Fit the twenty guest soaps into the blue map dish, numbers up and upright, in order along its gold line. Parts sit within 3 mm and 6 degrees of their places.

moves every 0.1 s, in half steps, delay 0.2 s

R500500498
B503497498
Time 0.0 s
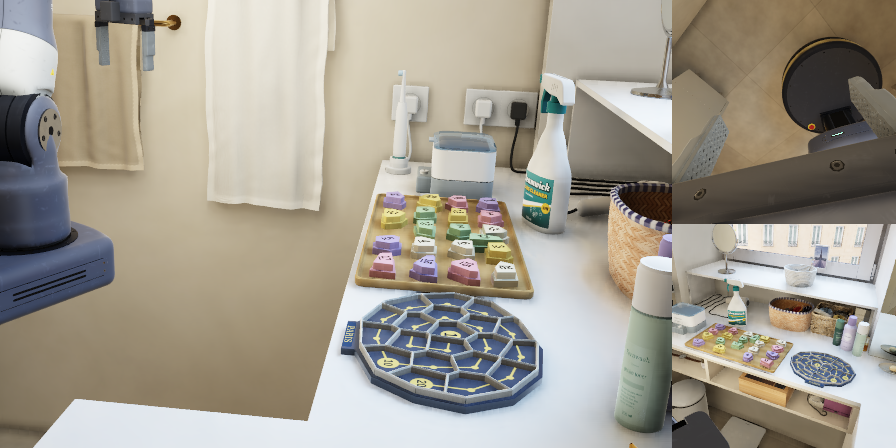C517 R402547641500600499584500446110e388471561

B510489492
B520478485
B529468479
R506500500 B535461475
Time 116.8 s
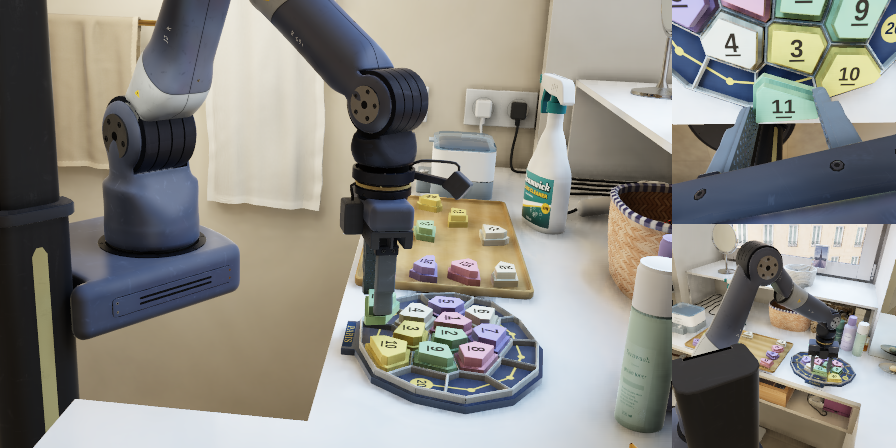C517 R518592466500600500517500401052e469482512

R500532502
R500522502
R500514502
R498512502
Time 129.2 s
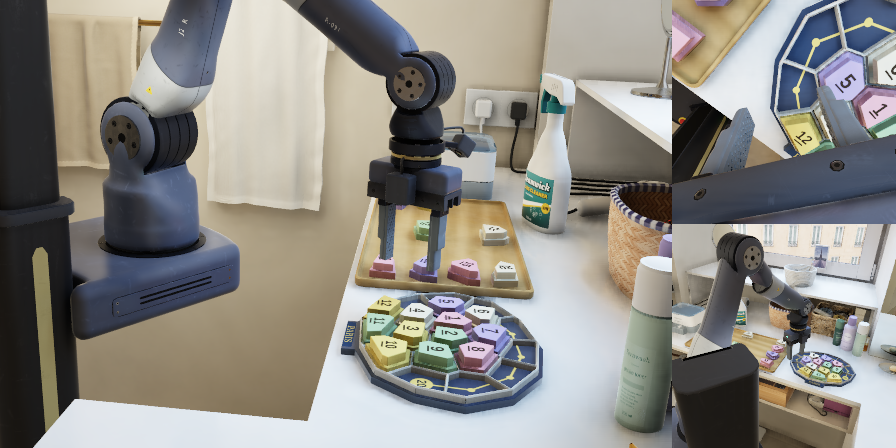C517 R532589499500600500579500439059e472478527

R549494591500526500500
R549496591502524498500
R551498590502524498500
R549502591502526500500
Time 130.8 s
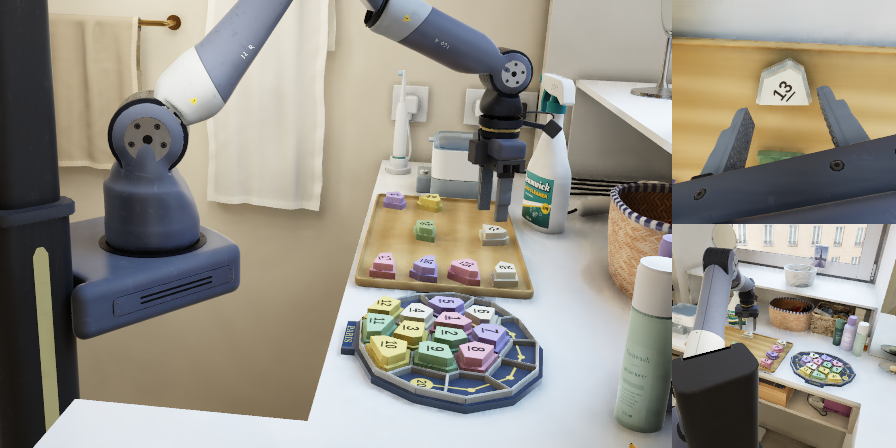C517 R570593567500600499521499402059e497494555

hold
hold
hold
hold
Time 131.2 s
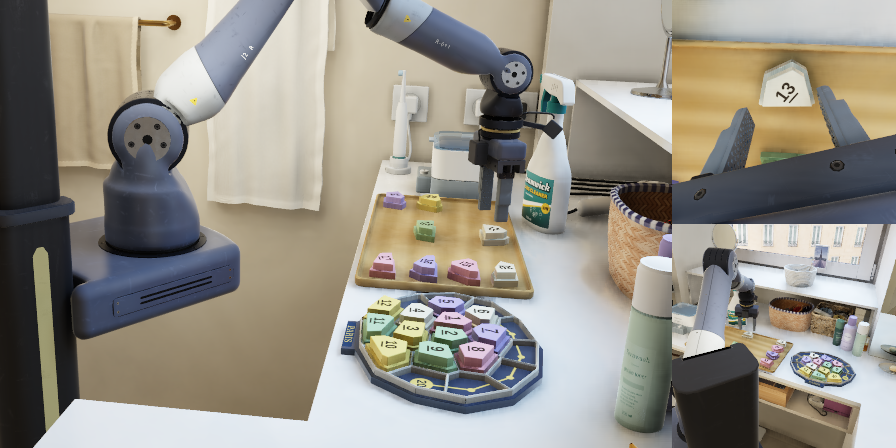C517 R570593567500600500521500402059e497494555

hold
R498498496
hold
hold
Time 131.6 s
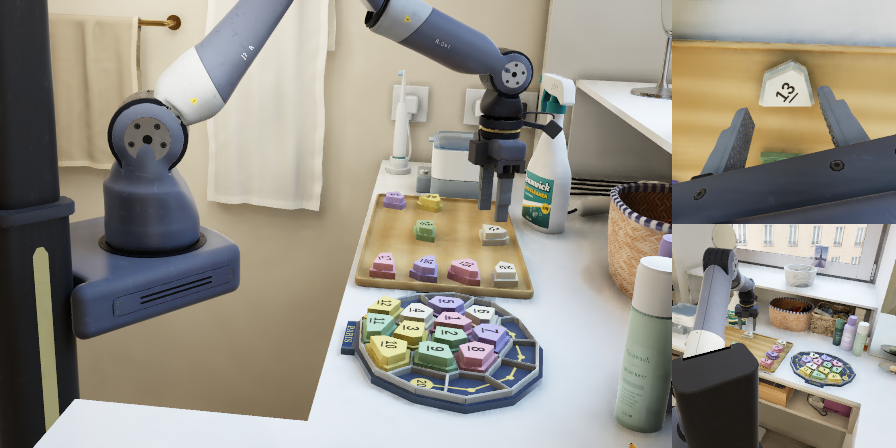C517 R570593566500600500521500402059e497494555

hold
R498518500
R498536502
R498536502
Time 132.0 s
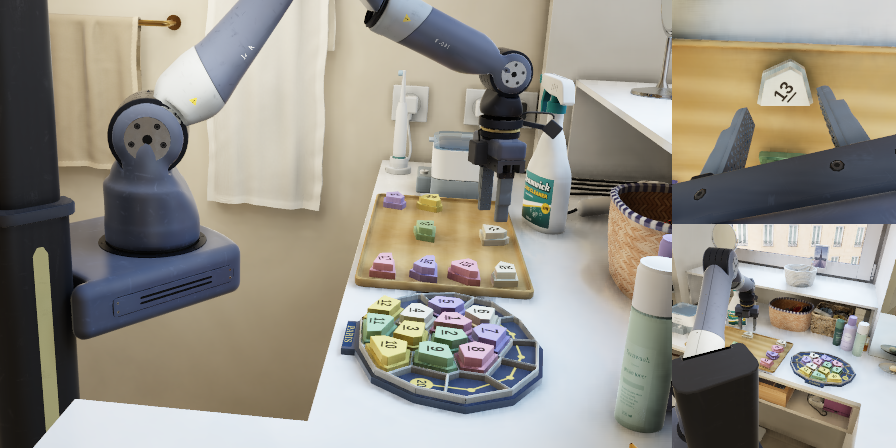C517 R570594566500600500521500402059e497494555

R498526500
R498514498
hold
hold
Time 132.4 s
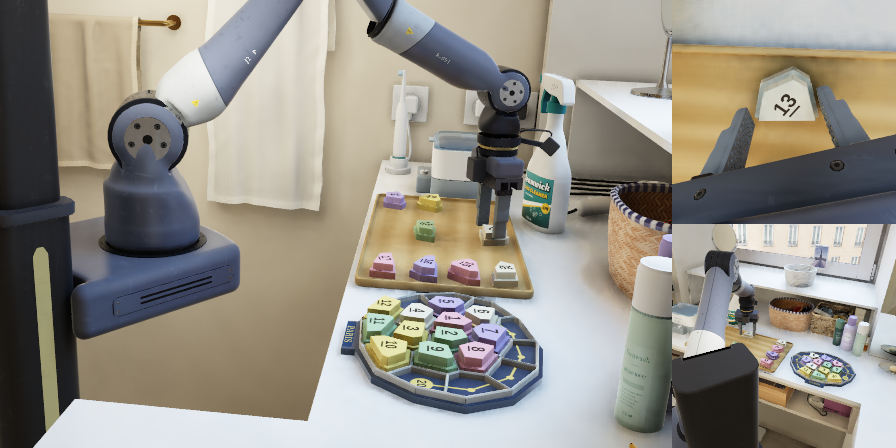C517 R570600567500600500521500402059e500496555

R498498500500500500485
hold
hold
hold
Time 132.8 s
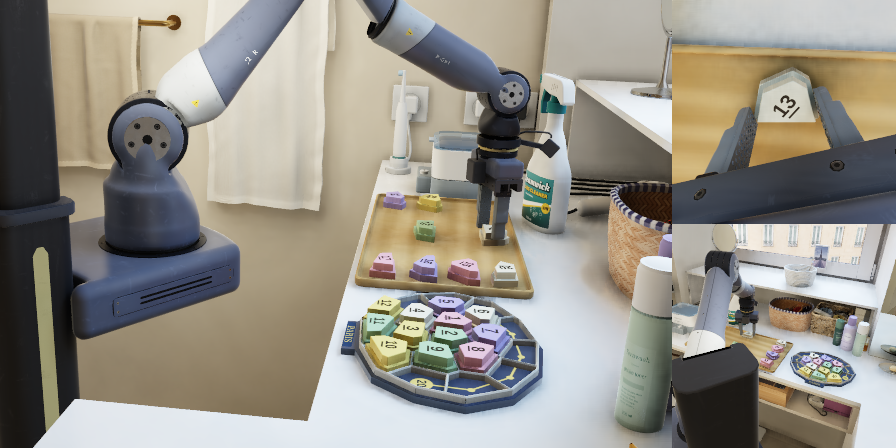C517 R570600567500600500521500402048e500496555

hold
R500498498500500500495
hold
hold
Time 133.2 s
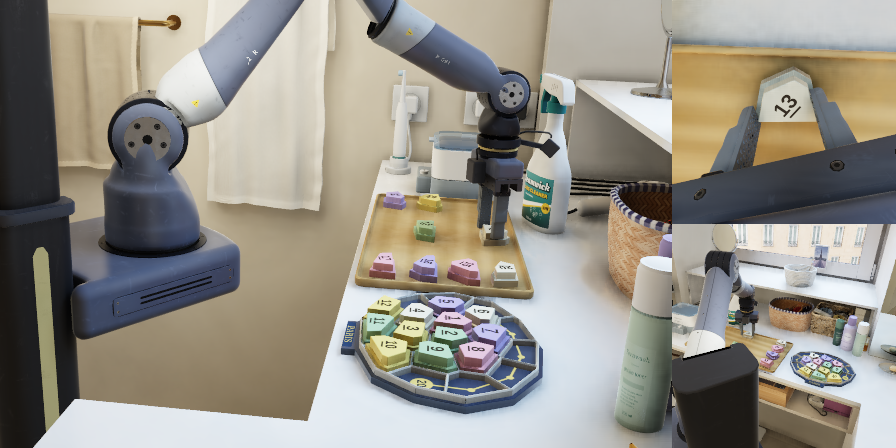C517 R570600567500600500521500402047e500497555

R498498500
R498496500
R498486500
R498474500
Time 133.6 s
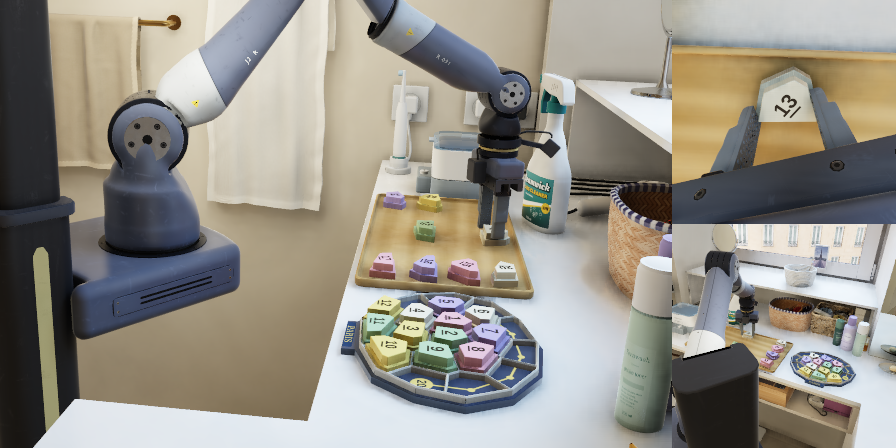C517 R570600567500600500521500402047e500496555

R498462500
R498458496500502500500
R487460475500510500500
R474464451500518500500
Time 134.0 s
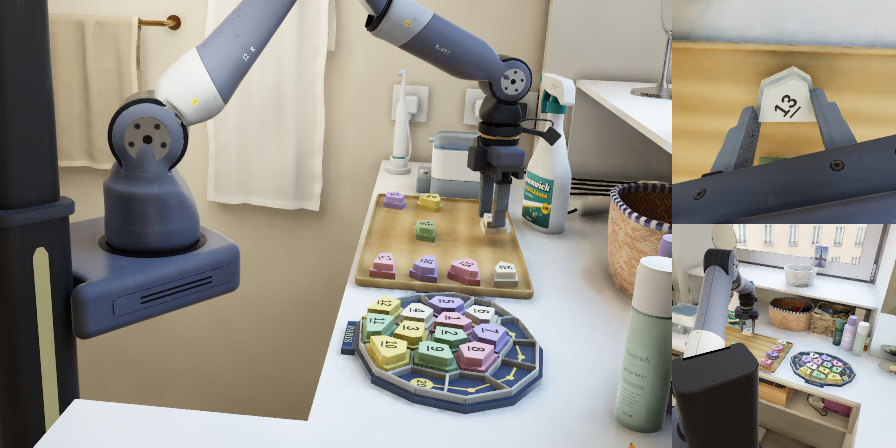C517 R569592566500600500520500402047e497494555

R461472430500524500500
R456480419500528500500
R453486411500530500500
R451492411500530500500
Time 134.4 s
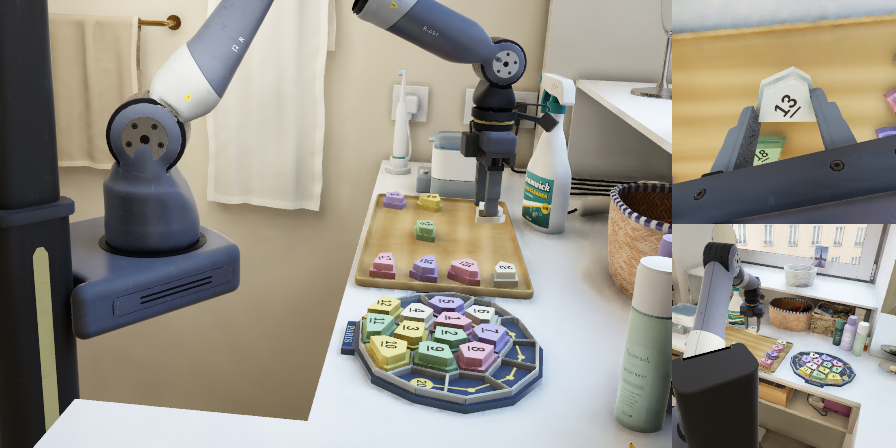C517 R562587553500600500504500400047e489487548

R453494411498530500500
R453496411498530502500
R451498411500530500500
R451502411500530500500
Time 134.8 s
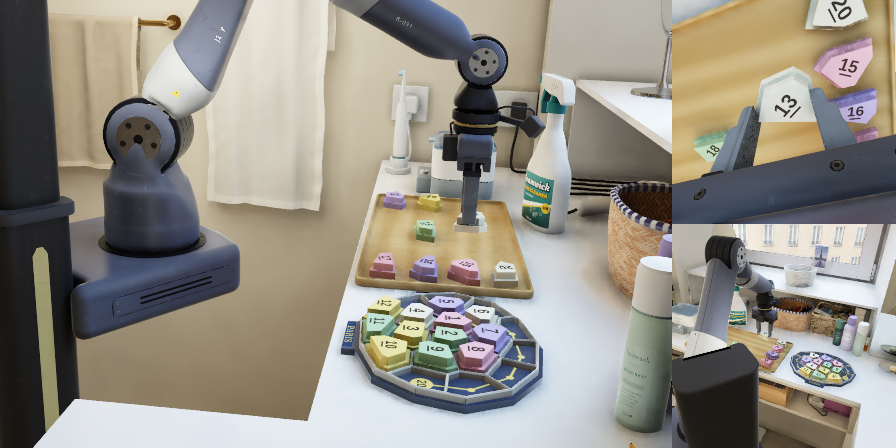C517 R551586531500600500479500402047e482482540

R451504409498530500500
R453506411498530500500
R451508411500530500500
R453510413500530500500
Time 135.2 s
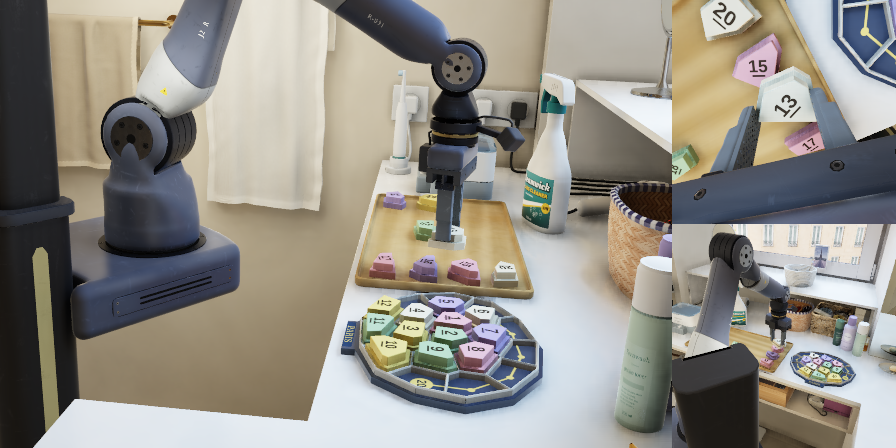C517 R542587514500600500460500409047e476479533

R456512419498530500500
R459514426498530502500
R469516445500524502500
R481514464500518500500
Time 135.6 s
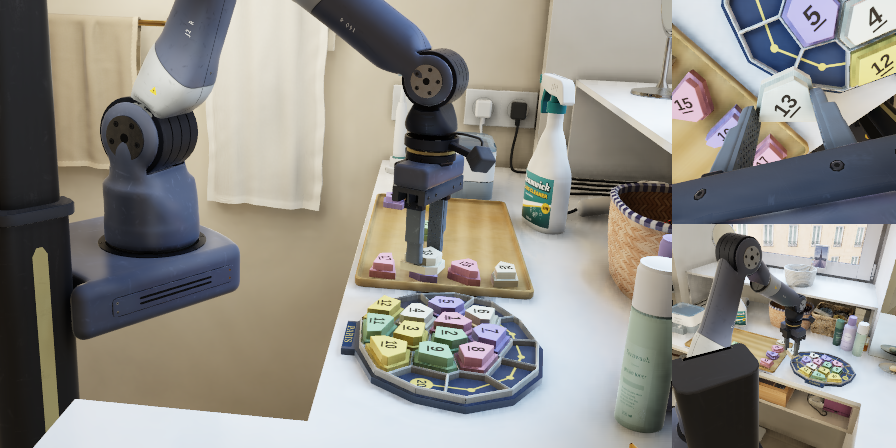C517 R532590497500600500440500420047e473479526

R490508483498510500500
hold
R500498502
hold
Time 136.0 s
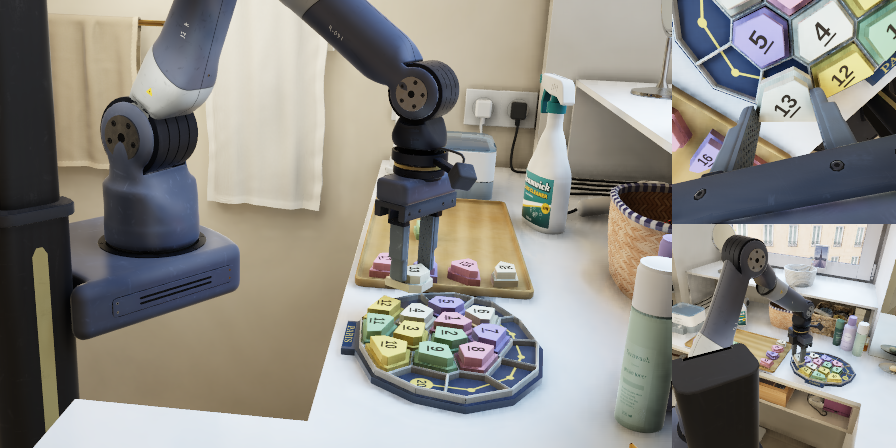C517 R530592492500600500433500425047e473480523

hold
hold
hold
R500500502
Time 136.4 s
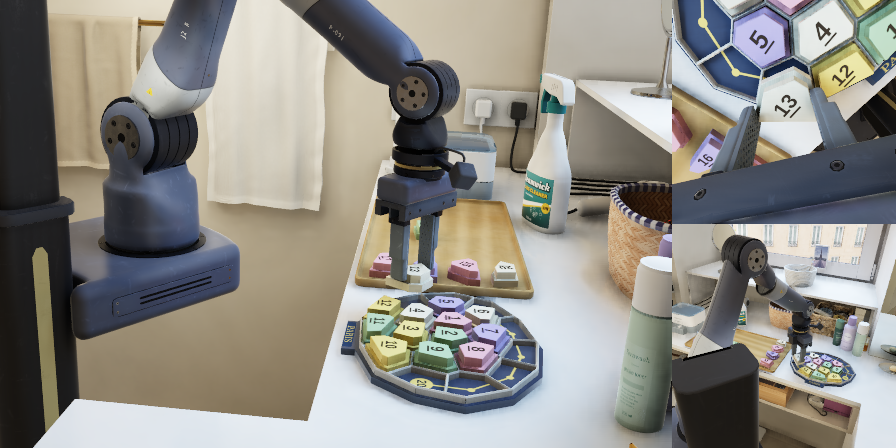C517 R530592492500600500433500425047e473480523

hold
hold
hold
R498514502
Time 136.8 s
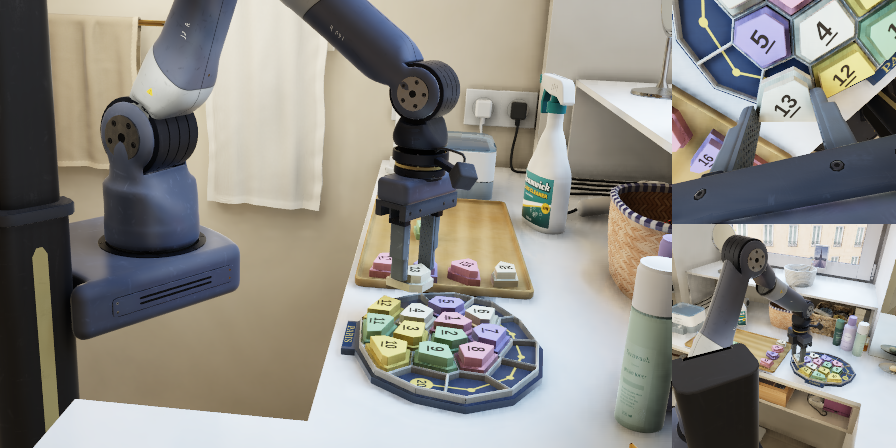C517 R530592492500600500433500425047e473480523

R496528502
R496530502
R498522500
R498516500
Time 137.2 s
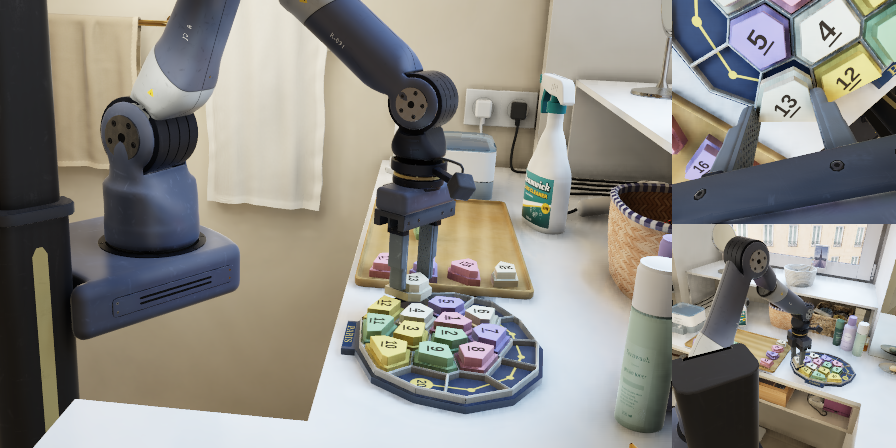C517 R530596492500600500434500425047e475481522

R498510500
R498508502
R499506504500500500510
R498504502502500500503
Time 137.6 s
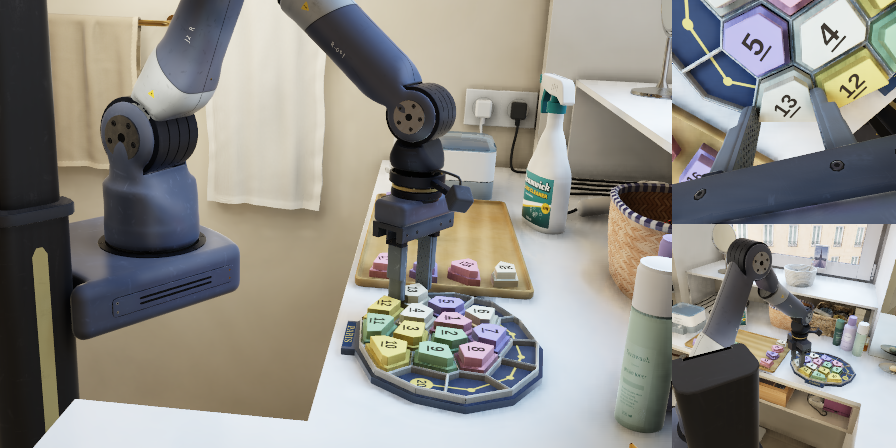C517 R530599492500600499433500425048e477482521

hold
hold
hold
hold
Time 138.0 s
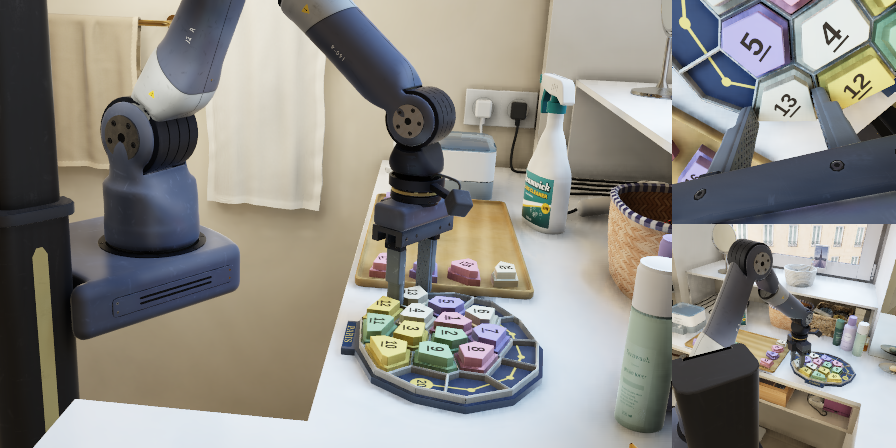C517 R530600492500600500433500425050e477483521

hold
R500478502
R501458506500500500507
R500456530498498500500
